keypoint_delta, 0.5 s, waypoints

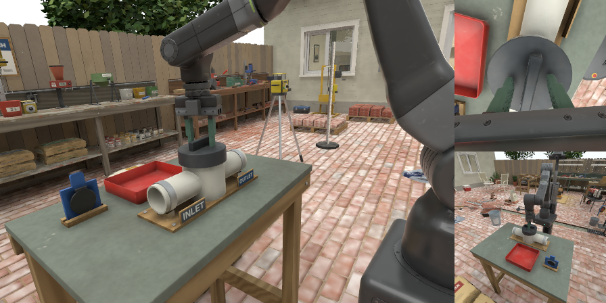R -77 177 680, 1 100 -1, 96 -1 -28, 48. Base. Camera 332, -1 29 96, 100 5 0

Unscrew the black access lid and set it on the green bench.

R500500499553499466448499534 B500500500
